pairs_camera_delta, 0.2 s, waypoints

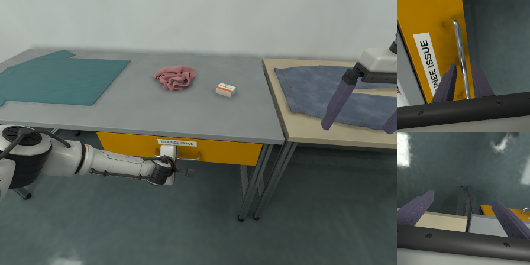R 369 -17 452, 0 73 68, -100 -7 7, 128. L -93 105 800, 8 -1 100, -7 100 2, 31. Base. Head 6 43. Camera 666, 0 -73 -68

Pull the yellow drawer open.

L: position x=+0 y=-1 z=+4 rotation rx=+0.1 ry=+0.0 rz=+0.0 | base forward=+0 left=+0 turn_left=+0.0 | head pan=-0.1 tilt=+0.0
